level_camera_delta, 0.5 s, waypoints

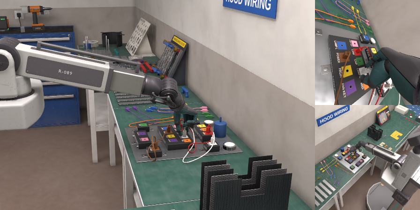R 107 623 1483, 6 100 -6, 59 1 80, 13, tips 15 25 122, 15 69 123, 6 37 88, -8 31 76, -18 32 67. Base. Camera 678, 0 33 95, 100 0 0

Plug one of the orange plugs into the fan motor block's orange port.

R500468500500500500499t500500500i500500500m500500500r500500500l500501504 B500500500
